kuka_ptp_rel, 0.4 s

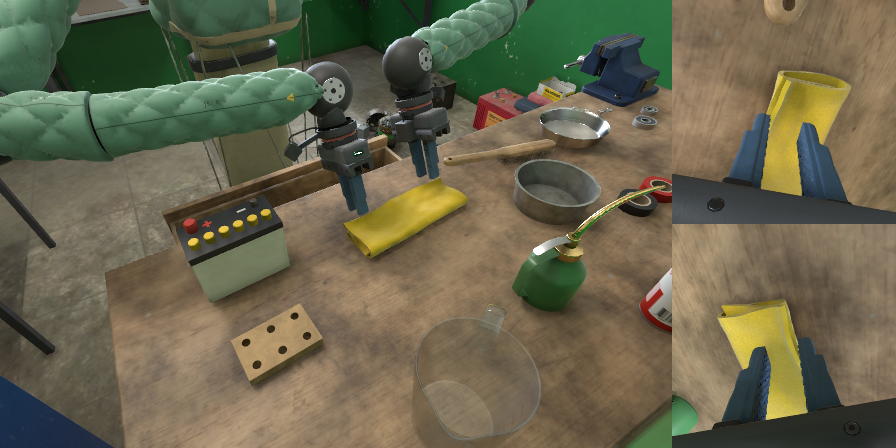R joints 63 35 -87 114 41 -83 -11, 703 -27 935, 40 3 -92, -91 -3 -40, 24. L joints 55 45 -77 120 39 -85 -10, 689 147 935, 40 4 -92, 91 12 40, 24. Torso joints 821. Base. Camera 1150 -291 1396, -64 31 -70, 48 88 -5

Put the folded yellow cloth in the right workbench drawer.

R: PTP_REL {A1 -0.68, A2 -1.62, A3 7.18, A4 -4.74, A5 13.74, A6 -7.42, A7 15.01}
R: GRIP(46.1)
L: PTP_REL {A1 -0.45, A2 -1.89, A3 7.38, A4 -4.43, A5 13.85, A6 -7.77, A7 15.44}
L: GRIP(46.0)
SET_torso({t1 -1.0})
